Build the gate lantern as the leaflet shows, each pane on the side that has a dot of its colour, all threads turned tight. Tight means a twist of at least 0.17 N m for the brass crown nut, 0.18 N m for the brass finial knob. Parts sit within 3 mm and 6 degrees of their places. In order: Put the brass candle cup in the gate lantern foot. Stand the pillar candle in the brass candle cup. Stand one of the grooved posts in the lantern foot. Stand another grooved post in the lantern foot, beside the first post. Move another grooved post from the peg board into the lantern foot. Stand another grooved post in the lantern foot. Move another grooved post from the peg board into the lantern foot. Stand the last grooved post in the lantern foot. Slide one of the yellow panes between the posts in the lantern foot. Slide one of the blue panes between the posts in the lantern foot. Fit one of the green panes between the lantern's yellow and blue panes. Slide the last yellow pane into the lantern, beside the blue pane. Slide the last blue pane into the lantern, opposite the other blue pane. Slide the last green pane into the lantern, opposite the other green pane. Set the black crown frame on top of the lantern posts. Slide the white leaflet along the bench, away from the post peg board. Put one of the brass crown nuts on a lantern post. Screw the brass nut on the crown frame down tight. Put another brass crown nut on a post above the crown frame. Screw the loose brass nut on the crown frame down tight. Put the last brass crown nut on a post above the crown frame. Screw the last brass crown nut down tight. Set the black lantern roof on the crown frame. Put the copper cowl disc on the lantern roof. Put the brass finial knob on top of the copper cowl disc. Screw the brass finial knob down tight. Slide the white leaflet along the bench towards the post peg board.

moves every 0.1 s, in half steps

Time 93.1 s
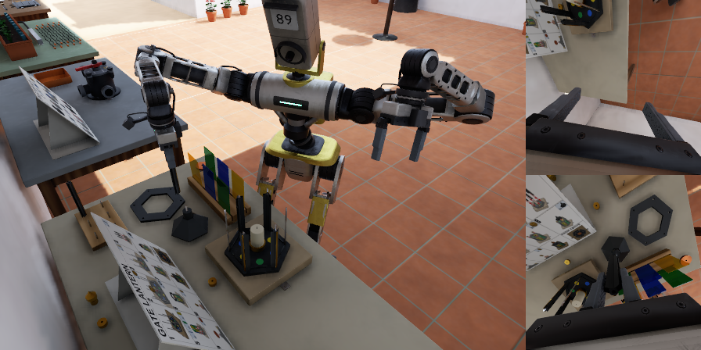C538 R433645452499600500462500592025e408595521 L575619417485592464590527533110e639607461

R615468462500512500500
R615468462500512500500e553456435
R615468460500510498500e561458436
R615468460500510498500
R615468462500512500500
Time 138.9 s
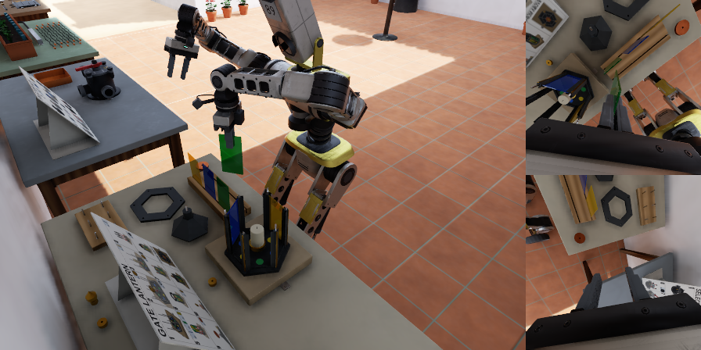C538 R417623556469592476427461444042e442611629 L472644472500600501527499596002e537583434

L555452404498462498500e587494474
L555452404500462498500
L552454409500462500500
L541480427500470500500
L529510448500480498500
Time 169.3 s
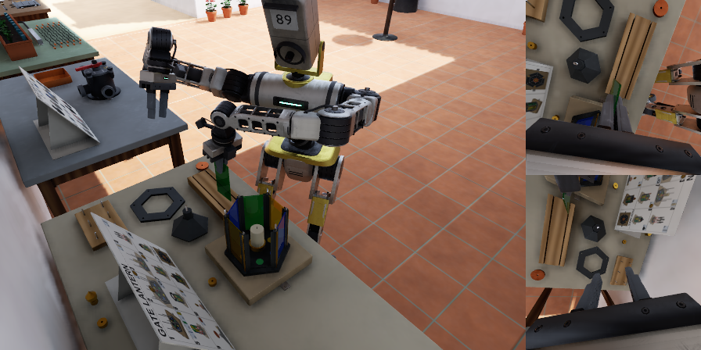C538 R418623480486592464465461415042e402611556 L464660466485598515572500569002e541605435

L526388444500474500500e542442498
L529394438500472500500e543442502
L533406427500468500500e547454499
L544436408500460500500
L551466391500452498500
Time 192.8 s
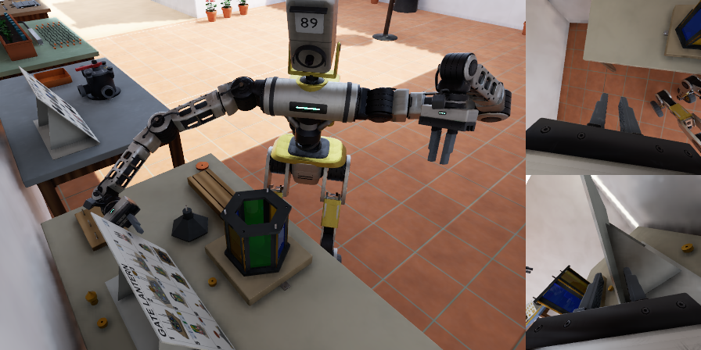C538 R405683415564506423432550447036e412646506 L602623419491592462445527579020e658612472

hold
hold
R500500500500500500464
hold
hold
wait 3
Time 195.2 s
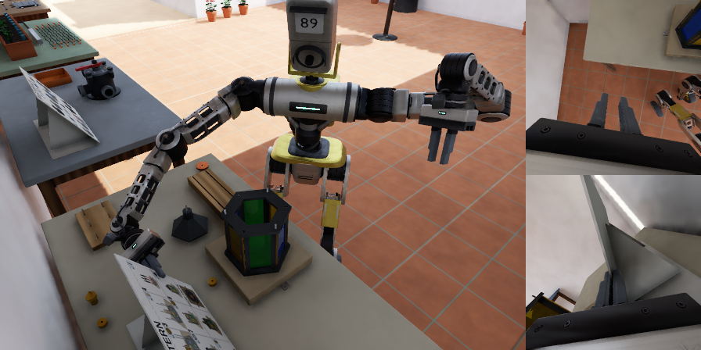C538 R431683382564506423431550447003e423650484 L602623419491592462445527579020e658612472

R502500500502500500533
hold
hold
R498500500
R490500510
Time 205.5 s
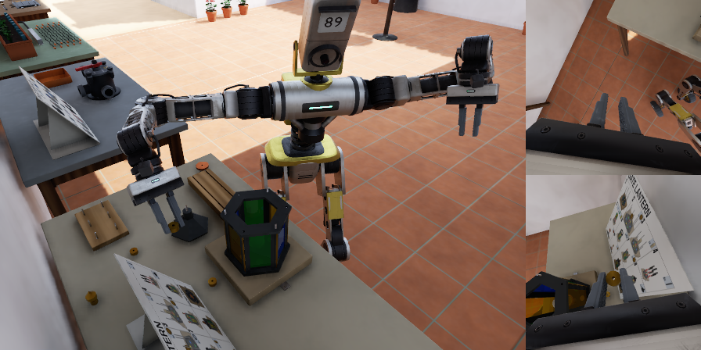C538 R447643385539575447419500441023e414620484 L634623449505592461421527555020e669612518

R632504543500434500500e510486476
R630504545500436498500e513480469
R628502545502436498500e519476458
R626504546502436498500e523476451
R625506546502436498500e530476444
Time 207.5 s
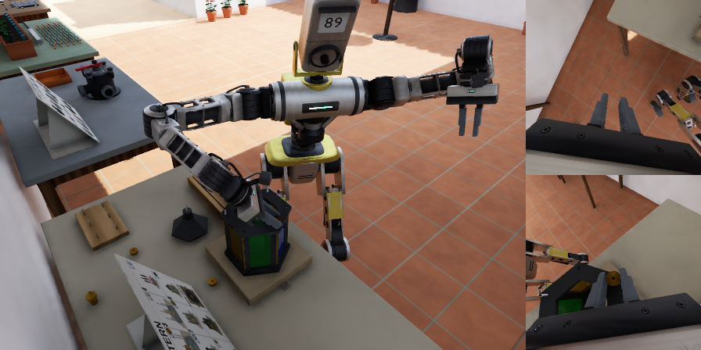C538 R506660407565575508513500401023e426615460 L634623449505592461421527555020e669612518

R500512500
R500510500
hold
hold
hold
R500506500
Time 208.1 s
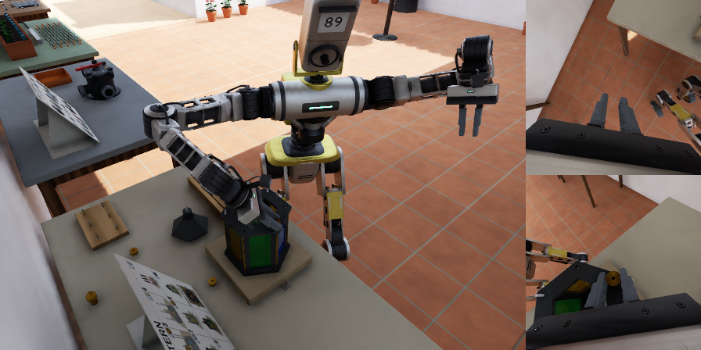C538 R506662407565575508513500401023e426615460 L634623449505592461421527555020e669612518

R500510500
R500508500
hold
hold
R500504500502500500515
hold
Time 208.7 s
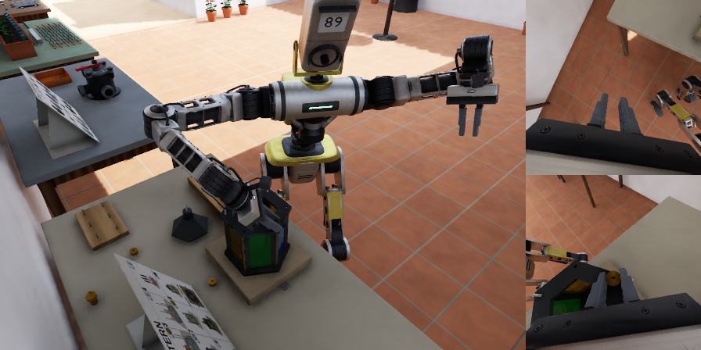C538 R506663407566575509513500401034e426616460 L634623449505592461421527555020e669612518

hold
hold
R500498500499500514500
R496498501495500540500
R494500499493500558500
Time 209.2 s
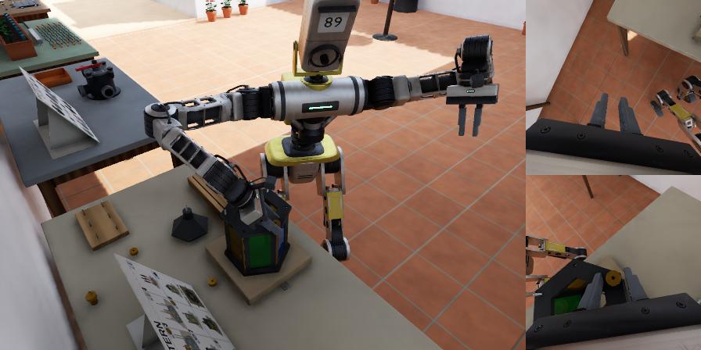C538 R506664407560580508513501401038e428613458 L634623449505592461421527555020e669612518

R494502499492500565500e554434463
R494506499492500565500
R496508499491500563500
R498506498493500548500
R498502500497500525500
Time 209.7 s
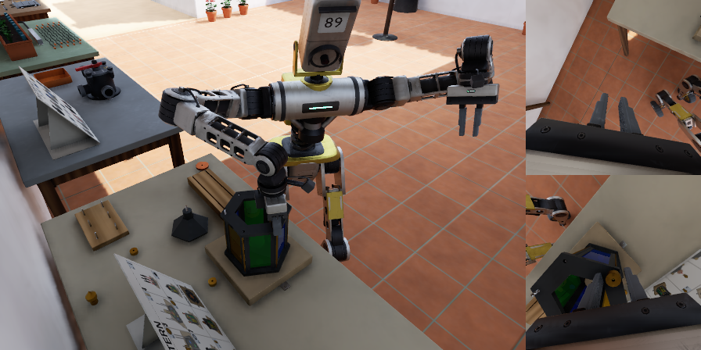C538 R505665407506600501513500401038e445598448 L634623449505592461421527555020e669612517

R498500500
hold
hold
R502500502500456500500
R500500500500412500500
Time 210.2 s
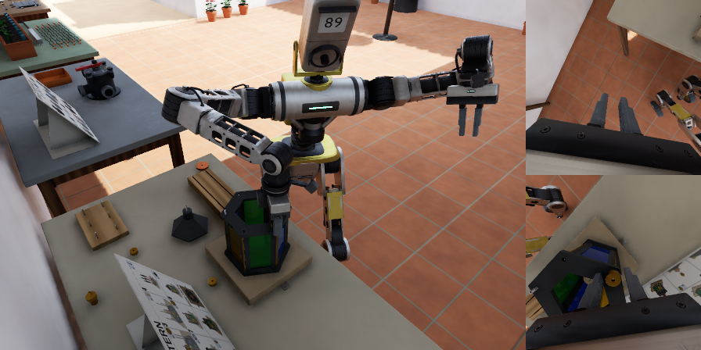C538 R504665407500600500524500403038e446598448 L634623449505592461421527555020e669612518

R500502500500396500500e495512497
R500502500502394498500
R500500500500394498500
R500500500500394500500e498510498
R500500500500394500500
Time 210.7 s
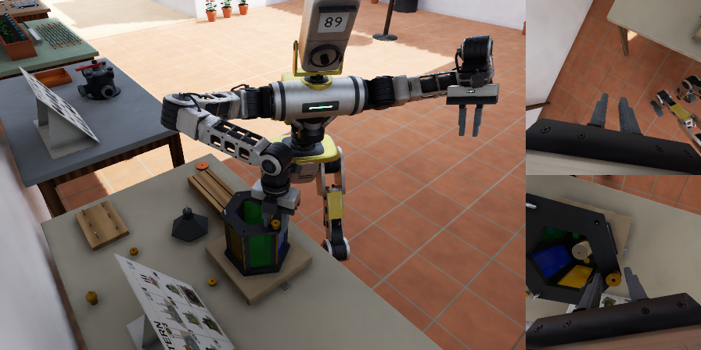C538 R504665407500600500594500466038e444602447 L634623449505592462421527555020e669612518

R500500500500402500500
R500500500500440500500
R500500500500478500500
hold
R500500500
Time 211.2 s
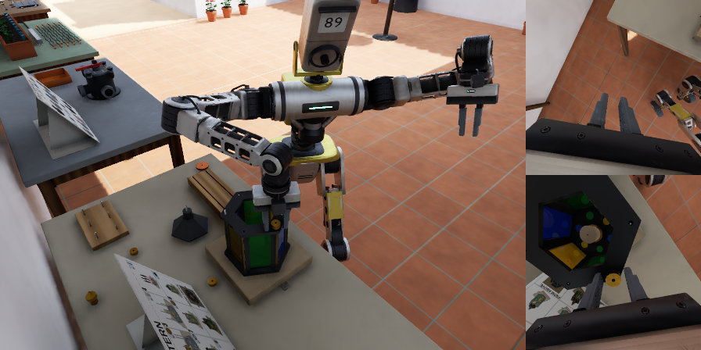C538 R504665407500600500599500513038e444603446 L634623449505592461421527555020e669612518

R500500500500500500462
hold
hold
hold
R500500500500508500500
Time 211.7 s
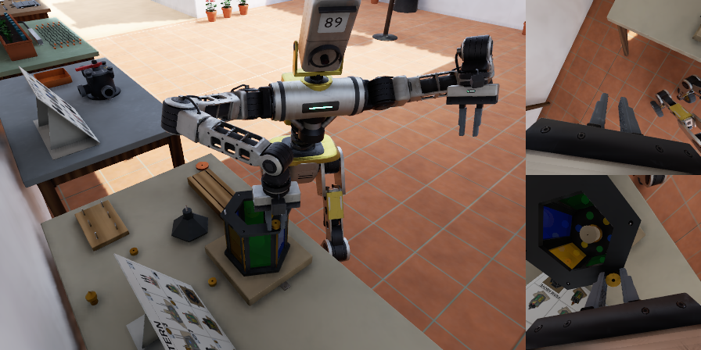C538 R504665407500600500599500513023e444603446 L634623449505592461421527555020e669612518

R500500500500548500500e504488501
R500500500500590500500
R500500500500610500500
R500500500500614500500e505486503
R500500500500616502500
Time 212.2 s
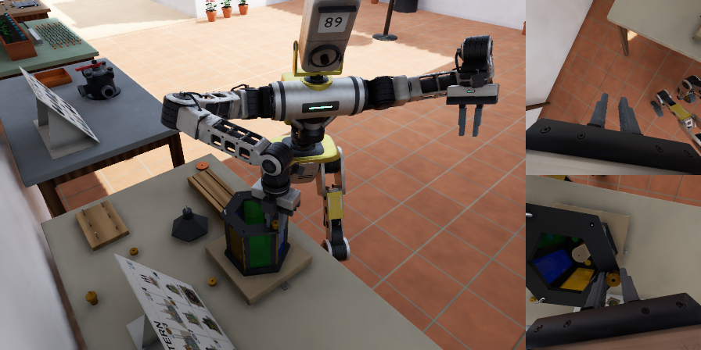C538 R504665407500600500586500450023e445600447 L634623449505592461421527555020e669612518

R500500500500616502500
R500500500500614500500e505484503
R500500500500614500500
R500502500500616500500
R500502500500616500500e509482504
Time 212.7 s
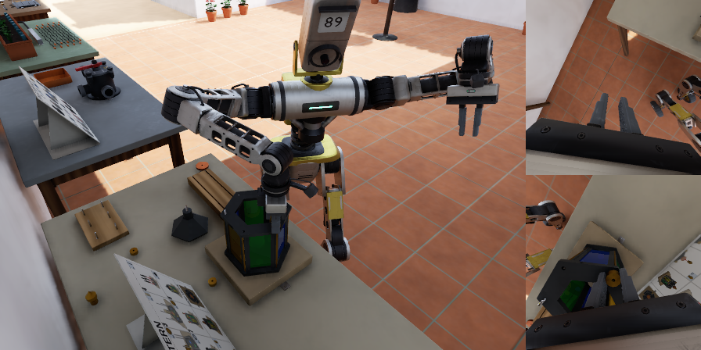C538 R504665407500600500486500401023e446597448 L634623449505592461421527555020e669612518

R500502500502614502500
R500502500502614502500
R500502500500614500500e502496500
R500502500500616500500
R500502500500616500500
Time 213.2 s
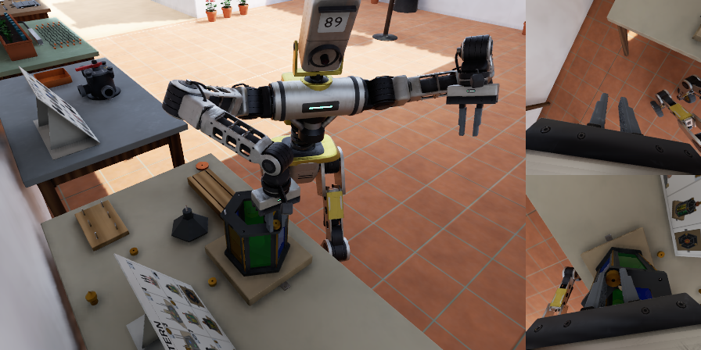C538 R504665407500600500407501464023e447593449 L634623449505592461421527555020e669612518

R500502500500614502500e500506498
R500502500500614502500
R500502500500616500500e498504498
R500502500500616500500
R500502500502614500500
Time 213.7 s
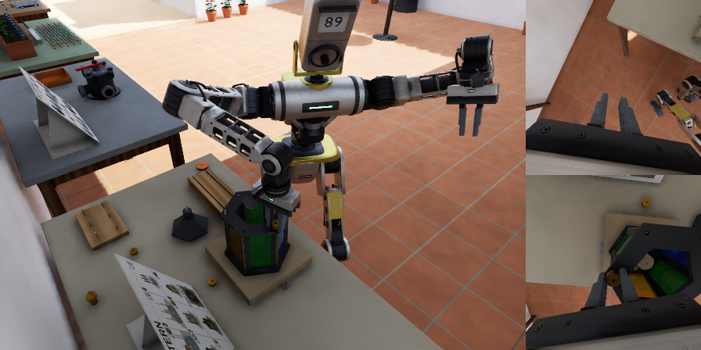C538 R504665407500600500417500556023e447593449 L634623449505592461421527555020e669612518

R500502500502614500500e500504500
R500502500500614502500
R500502500500616502500
R500502500500608502500
R500502500500568500500
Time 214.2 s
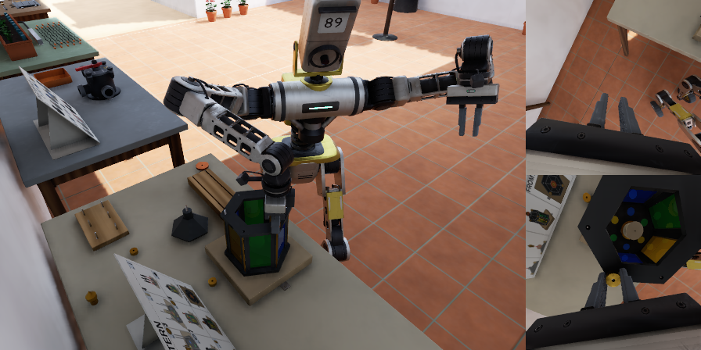C538 R504665407500600500518500598023e449591449 L634623449505592461421527555020e669612517

hold
hold
R500502500502500500500
hold
hold
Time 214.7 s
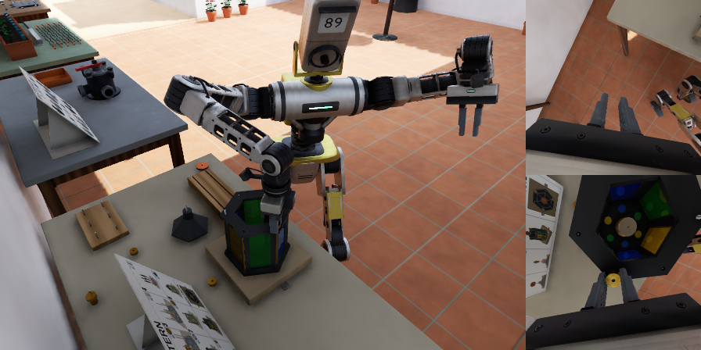C538 R504665407500600500529500596023e449591449 L634623449505592461421527555020e669612517

R500502500500498500511
hold
R500502500
hold
R500500500500492500500
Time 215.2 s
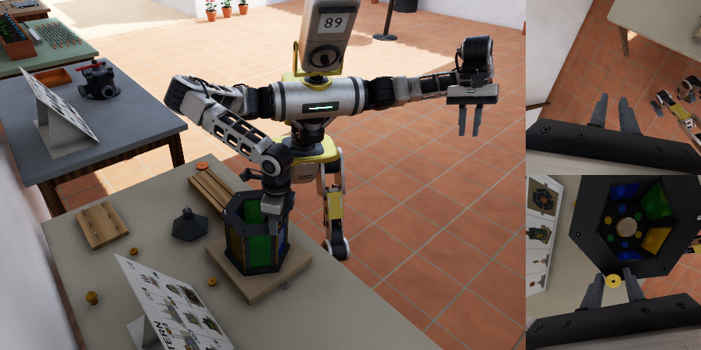C538 R504666407500600500528500596034e449591449 L634623449505592461421527555020e669612517

R500500500500454500500
R500500500500410500500
R500500500500390500500
R500500500500388498500
R500500500500386498500
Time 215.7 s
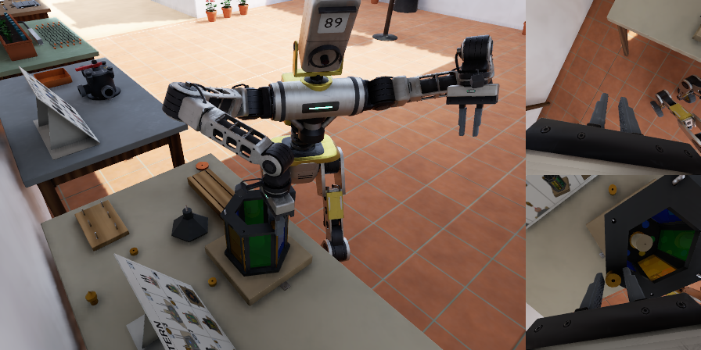C538 R504665407500600500464500593034e447595448 L634623449505592461421527555020e669612517

R500500500500386500500
R500500500500386500500e497510496
R500500500500386500500
R500500500500386498500
R500500500500388498500
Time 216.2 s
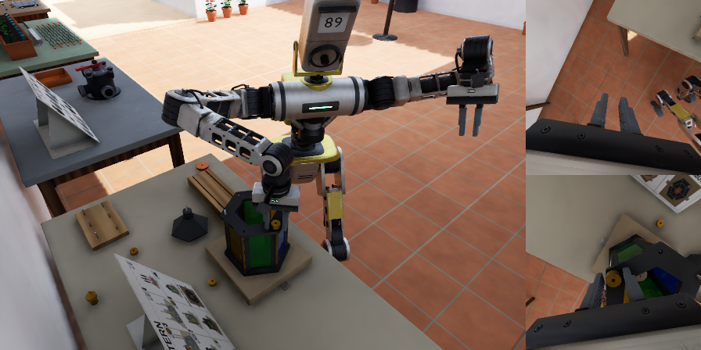C538 R504665407500600501401500514034e445600447 L634623449505592461421527555020e669612518

R500500498500388500500
R500500500500386500500e498508498
R500500500500386498500
R500500500500386498500
R500502500500386500500
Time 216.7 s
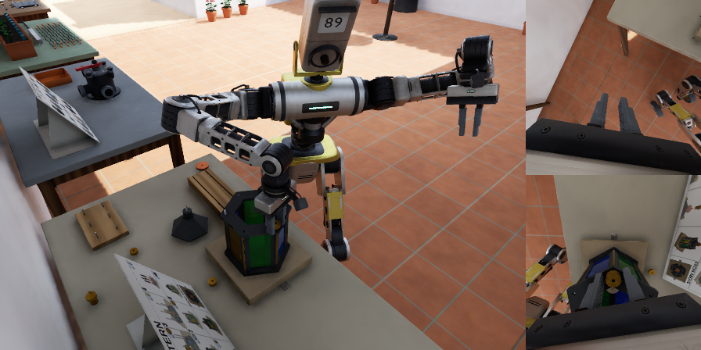C538 R504665407500600501448501415034e444603446 L634623449505592461421527555020e669612518

R500500500500386500500e498508498
R500500500500388498500
R500500500500388498500
R500502500500386500500e498508498
R500500500500386500500
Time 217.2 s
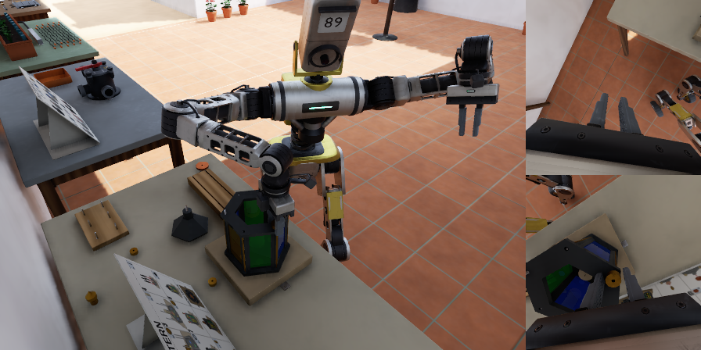C538 R504666407500600501548500412034e443606446 L634623449505592461421527555020e669612518

R500500500500386500500
R500500500500386498500
R500500500500386498500e498504500
R500500500500386500500
R500500500500386500500
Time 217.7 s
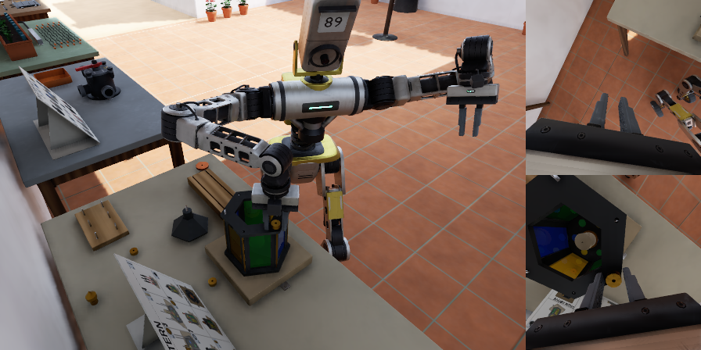C538 R504665407500600500600500499034e443608445 L634623449505592461421527555020e669612518

R500500500500394500500
R500500500500434500500
R500500500500476500500
hold
hold
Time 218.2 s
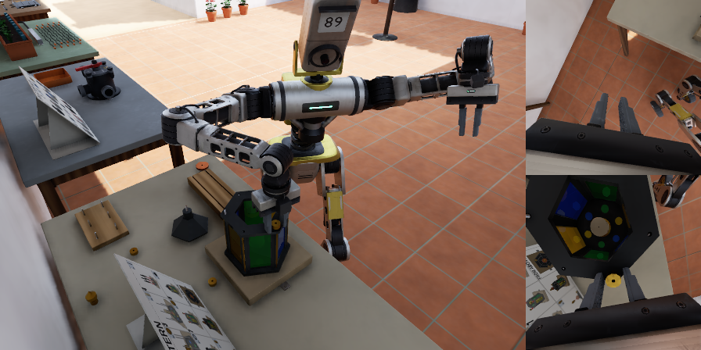C538 R504665407500600501588500548034e443610445 L634623449505592461421527555020e669612518

R500500500500502500466
hold
hold
hold
R500500500500508500500
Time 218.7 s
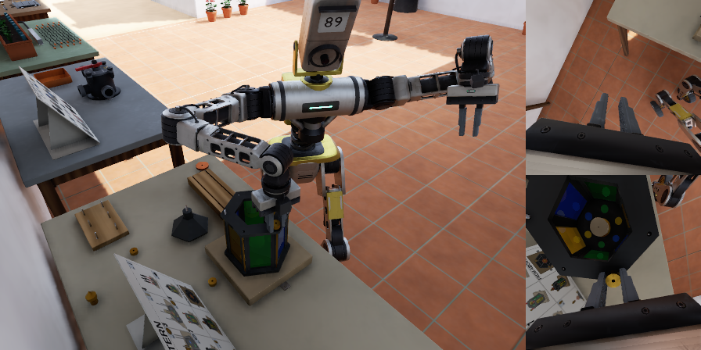C538 R504665407500600501588500547023e443610445 L634623449505592461421527555020e669612518

R500500500500546500500e502490502
R500500500500588500500
R500500500500608500500
R500500500500612500500
R500500500500614502500e502488502
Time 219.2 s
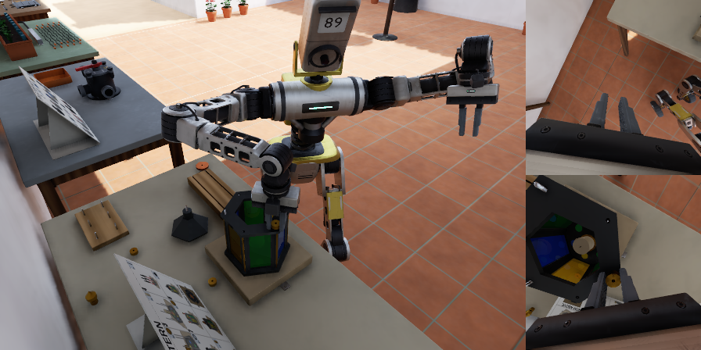C538 R504665407501600500594500465023e443608446 L634623449505592461421527555020e669612517

R500500500500614502500
R500500500500614500500
R500500500500614500500e502488502
R500500500500612502500
R500500500500612500500
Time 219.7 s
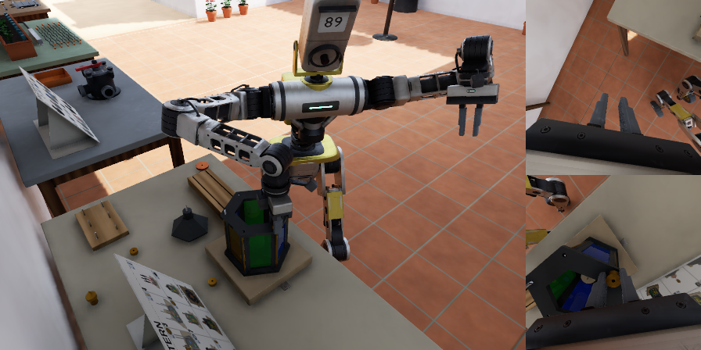C538 R504666407500600500516500401022e444605446 L634623449505592461421527555020e669612518

R500500500500614500500
R500500500500614502500e506486501
R500500500500614502500
R500500500502614500500
R500500500502614500500e503486504
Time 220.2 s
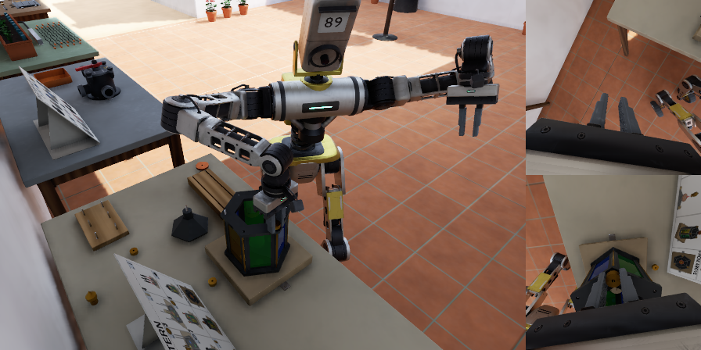C538 R504666407500600500422500438022e444603447 L634623449505592461421527555020e669612518

R500500500502612500500
R500500500502612502500
R500500500502614502500
R500500500500614500500e507482503
R500500500500614500500
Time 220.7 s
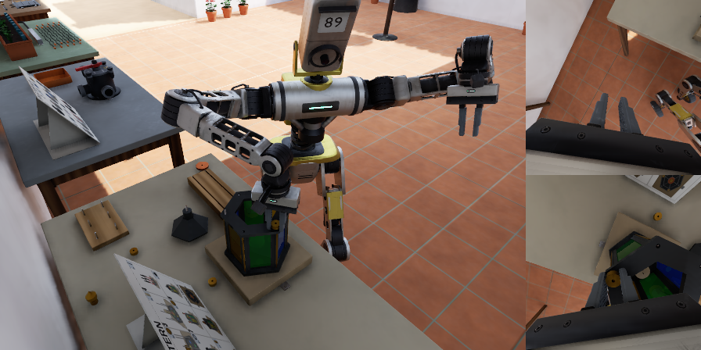C538 R504666407500600500407500537022e445599447 L634623449505592461421527555020e669612518

R500500500500614500500
R500500500500614500500
R500500500502612502500e509480504
R500500500502612502500
R500500500502614502500
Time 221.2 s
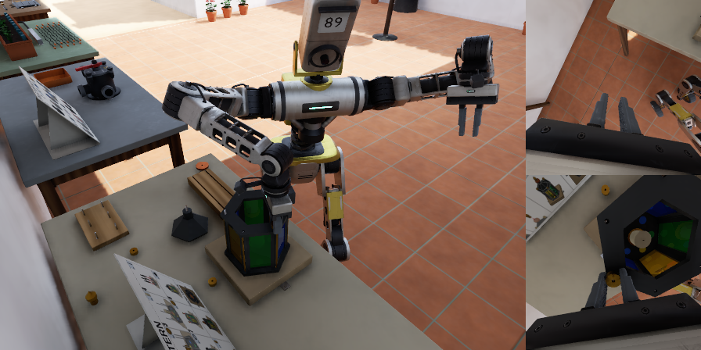C538 R504666407500600500486500599022e447594448 L634623449505592461421527555020e669612518

R500500500500606500500
R500500500500568500500
hold
R500500500502504500500
hold
hold
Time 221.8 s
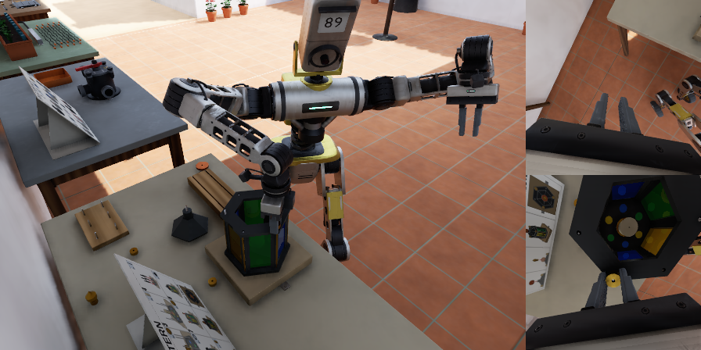C538 R504666407500600500527500596022e448593449 L634623449505592461421527555020e669612518

R500500500502500500512
hold
hold
hold
R500502500500492500500
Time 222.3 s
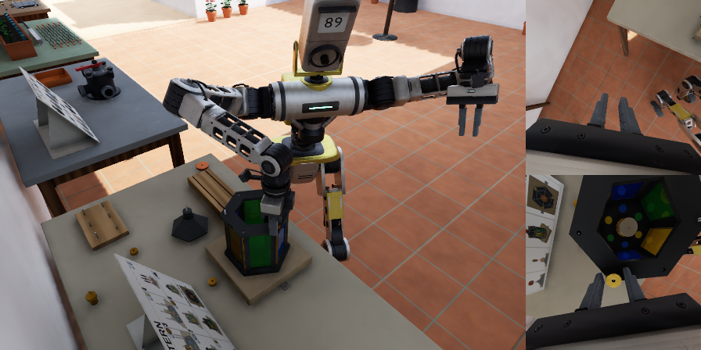C538 R504666407501600501526499597034e448593449 L634623449505592461421527555020e669612518

R500502500500452500500
R500502500500410500500e495510497
R500500500500392500500
R500500500500388500500
R500500500500386498500
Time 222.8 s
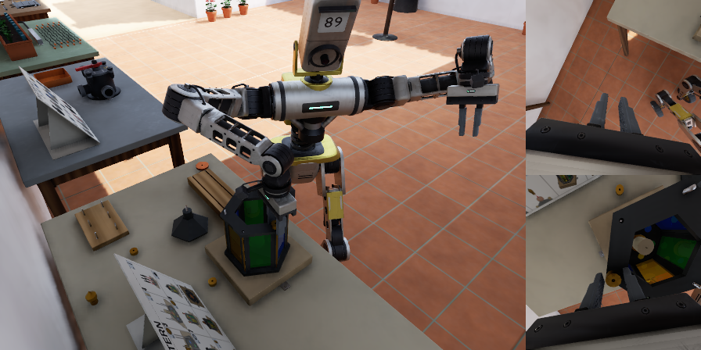C538 R504666407500600501444499583034e447596448 L634623449505592461421527555020e669612518

R500500500500386498500
R500502500500386498500e496512499
R500500500498386500500
R500502498498386500500
R500502500500386498500
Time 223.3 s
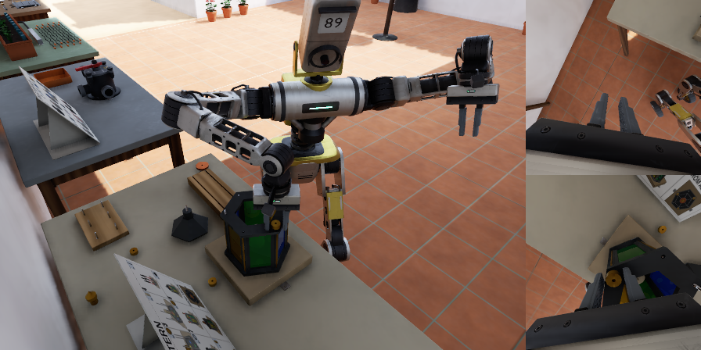C538 R504666407500600501400500491034e445600447 L634623449505592461421527555020e669612517

R498500500500386498500e496510499
R500500500500386500500
R502502498500386500500
R500502500500388498500
R498500500500388498500e496510499
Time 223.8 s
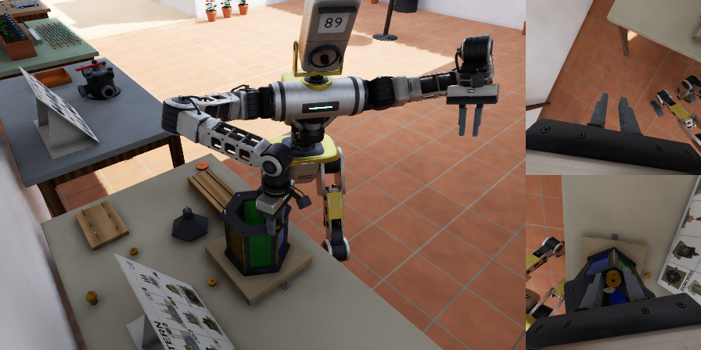C538 R504666407500600500458501409034e444604446 L634623449505592461421527555020e669612517

R500500500500386498500
R502502500500386500500
R500502500500386500500
R500500498500386500500e500506498
R500500498500386498500
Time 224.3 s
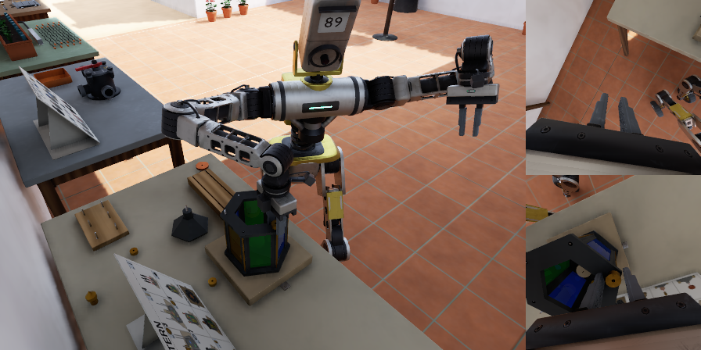C538 R504666407500600500559500419034e443606446 L634623449505592461421527555020e669612518

R500500500500386498500
R500500502500386500500
R500500500500386500500e498504500
R500502500500386500500
R500500500500388500500
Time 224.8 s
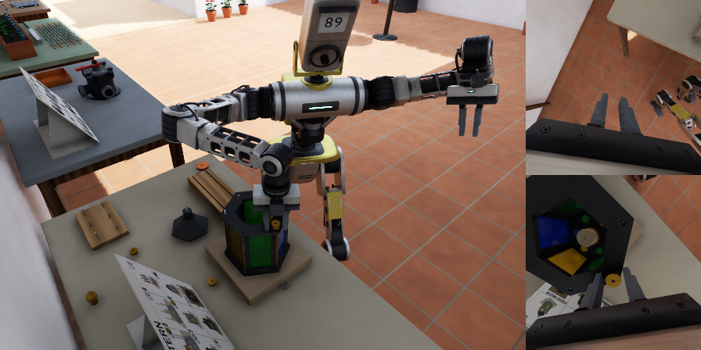C538 R504666407500600501599500512034e443609445 L634623449505592461421527555020e669612518

R500500500500396500500
R500500498500434498500
R500502500500474500500
hold
hold
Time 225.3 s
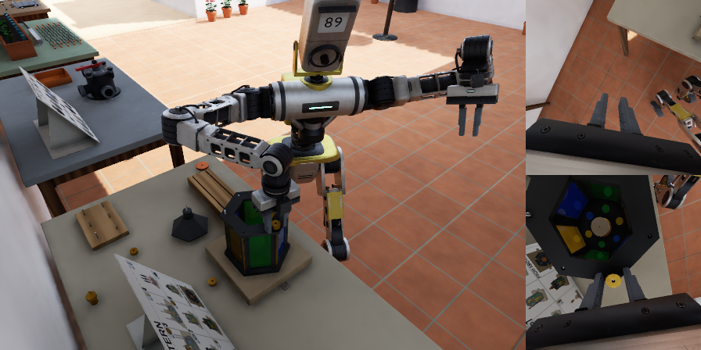C538 R504666407500600500587500550034e443610445 L634623449505592461421527555020e669612518

R500500500500502500466
hold
hold
hold
R500500500500508498500e500492502
